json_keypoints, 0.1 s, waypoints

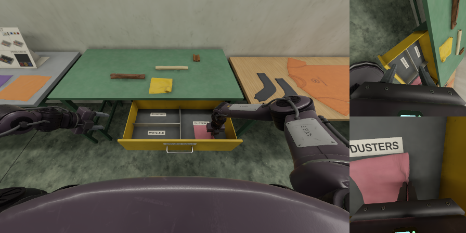R 496 -278 714, 0 -9 -100, 0 -100 9, 3. L 435 363 989, 47 -33 -82, 66 -48 57, 60. Base. Head 0 56. Camera 126 2 1494, 56 0 -83, 0 -100 0
{"right": {"points": [495.8, -267.1, 833.4, 495.7, -266.4, 712.8, 495.7, -289.8, 714.9]}, "left": {"points": [378.6, 403.2, 1087.0, 461.1, 344.0, 1011.6, 408.1, 382.1, 965.8]}, "base": [0.0, 0.0, 0.000], "head": [-0.002, 0.978]}

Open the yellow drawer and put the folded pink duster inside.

{"right": {"points": [496.0, -275.3, 828.1, 495.7, -286.2, 708.1, 495.7, -305.9, 711.6]}, "left": {"points": [378.6, 403.0, 1086.7, 461.4, 343.9, 1011.6, 408.2, 381.6, 965.6]}, "base": [-0.1, -0.4, 0.000], "head": [-0.002, 0.973]}
